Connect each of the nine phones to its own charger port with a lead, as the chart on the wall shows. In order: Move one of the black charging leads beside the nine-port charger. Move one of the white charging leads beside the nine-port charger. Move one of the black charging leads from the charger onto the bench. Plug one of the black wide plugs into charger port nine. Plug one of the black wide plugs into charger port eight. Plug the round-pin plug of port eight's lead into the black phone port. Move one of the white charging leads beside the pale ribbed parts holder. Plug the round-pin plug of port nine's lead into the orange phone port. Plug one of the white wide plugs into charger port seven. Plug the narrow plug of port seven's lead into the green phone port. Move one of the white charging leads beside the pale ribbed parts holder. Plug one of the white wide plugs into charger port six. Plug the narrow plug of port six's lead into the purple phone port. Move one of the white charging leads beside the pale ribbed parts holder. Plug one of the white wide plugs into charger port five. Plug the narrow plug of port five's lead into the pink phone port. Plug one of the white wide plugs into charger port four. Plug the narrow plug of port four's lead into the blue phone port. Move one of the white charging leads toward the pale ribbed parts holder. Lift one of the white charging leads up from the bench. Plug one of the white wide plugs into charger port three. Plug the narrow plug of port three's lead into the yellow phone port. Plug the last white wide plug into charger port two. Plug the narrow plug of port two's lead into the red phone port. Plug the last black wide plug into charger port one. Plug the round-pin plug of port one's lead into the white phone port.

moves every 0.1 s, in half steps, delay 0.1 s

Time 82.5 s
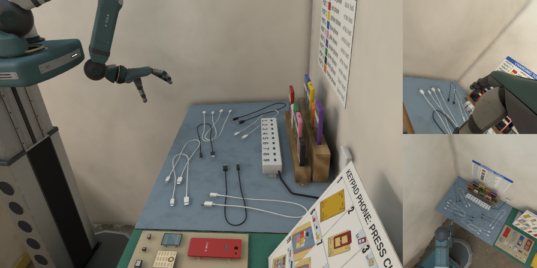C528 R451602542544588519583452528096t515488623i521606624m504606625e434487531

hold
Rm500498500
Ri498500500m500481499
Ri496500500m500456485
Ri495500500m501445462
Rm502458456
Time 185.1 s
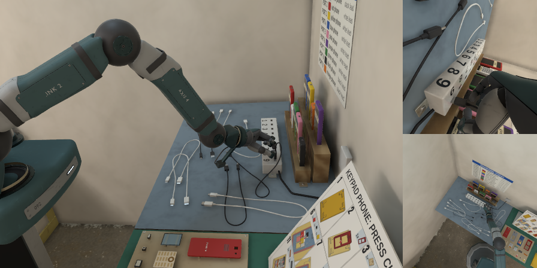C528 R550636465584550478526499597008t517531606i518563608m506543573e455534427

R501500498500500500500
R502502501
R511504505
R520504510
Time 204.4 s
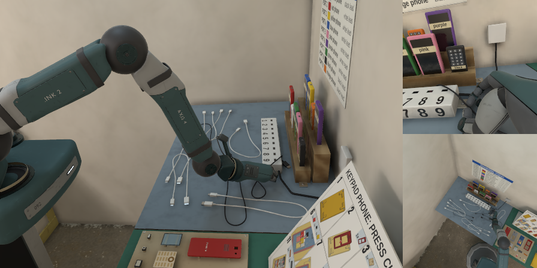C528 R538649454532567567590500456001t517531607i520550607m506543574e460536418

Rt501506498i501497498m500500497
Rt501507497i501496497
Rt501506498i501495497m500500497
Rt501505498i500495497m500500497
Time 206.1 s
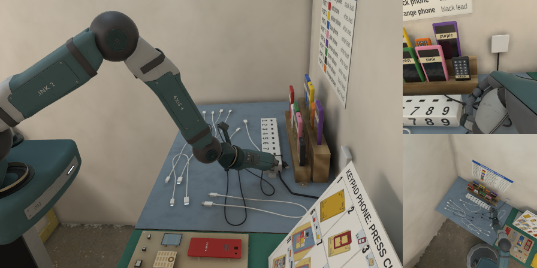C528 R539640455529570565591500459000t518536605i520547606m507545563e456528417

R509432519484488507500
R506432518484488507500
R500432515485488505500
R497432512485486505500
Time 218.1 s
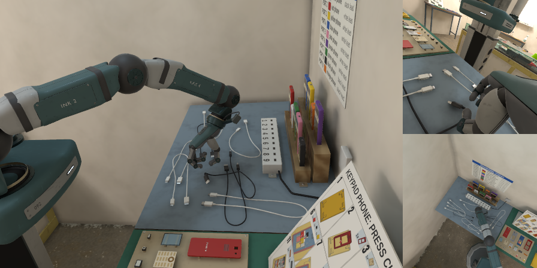C528 R493645464508595468403500477010t517529606i518565607m507543574e452556443

R486516471t500503500i500497500m499500500
R488518476t500501500i500499500m500500499
R495520485500502500500t500501501i500499501m500500501
R500520494t500501499i500499499m500501500
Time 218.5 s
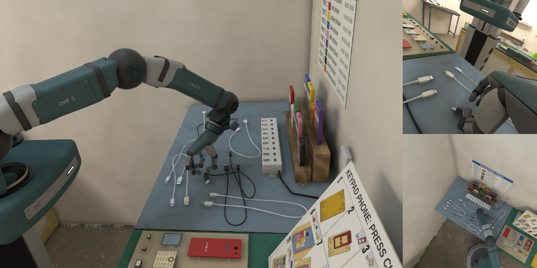C528 R490648459507595468402500479006t517532606i518562607m506543574e453552441

R504516500t500499500i500500501
R506510502t500501499i500498499m500500499
R507508503t501503499i501496499m500500497
R509508504t500499500i500499500m500500501
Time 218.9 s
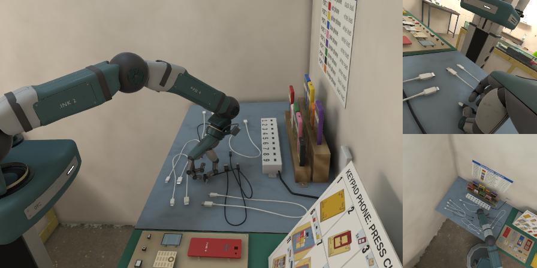C528 R491651458507595468402500479006t517532606i518562608m506544574e453555441

R507510503t500499501
R506510502t500499501m500500502
R504510502
R502510501
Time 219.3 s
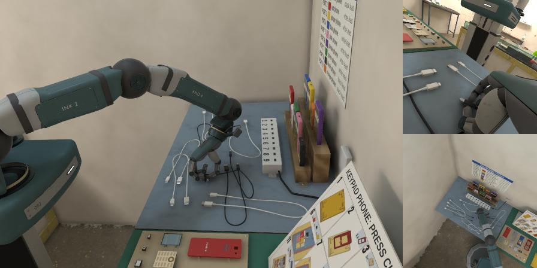C528 R493653459507595468402500480005t518532606i518561608m506544574e454559441

R500508500
hold
hold
R502490501
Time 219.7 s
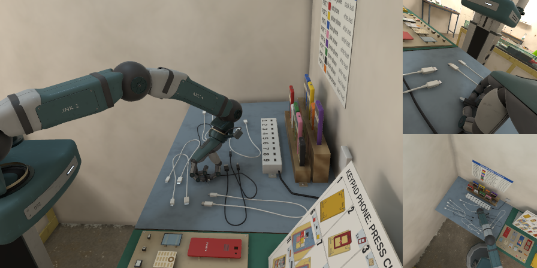C528 R493654459507595468402500480004t518533606i518561608m506544574e454561441

R501478503
R504470510
R508468518500498500500
R513466527
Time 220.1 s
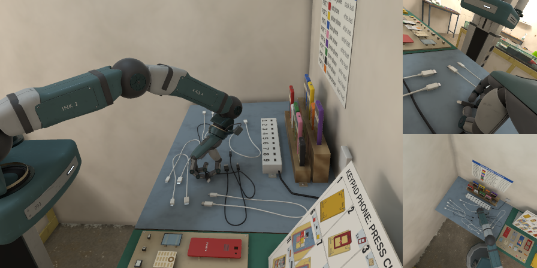C528 R493651460507595468402500479004t518533606i518561608m506544574e454559441

R513468527500498500500
R508480518500498500500
hold
hold
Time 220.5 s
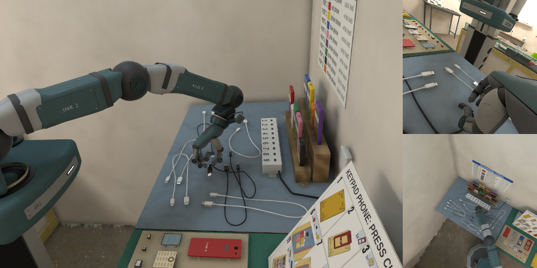C528 R496645465507595468402500478004t518533606i518561608m506544574e453561443

hold
hold
hold
hold
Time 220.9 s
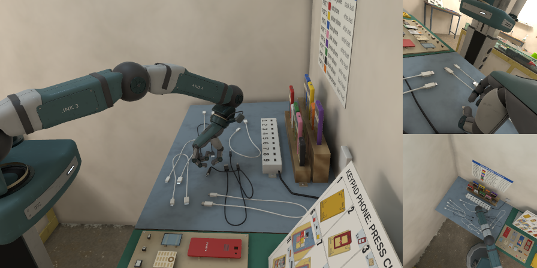C528 R496645465507595468403500478004t518533606i518561608m506544574e453561443

hold
hold
R497498501
R494498504500498500500
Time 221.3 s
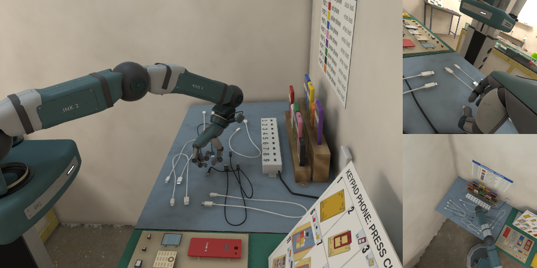C528 R496645465507595468403500478004t518533606i518561608m506544574e453561443

hold
hold
hold
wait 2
R502496501497508492500
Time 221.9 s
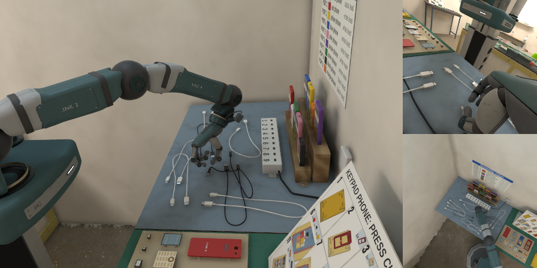C528 R495645466508595468403500477004t518533606i518561608m506544574e453560443

R503494499494518482500
R504496500492528473500
R505500498490538466500
R507500499490546461500
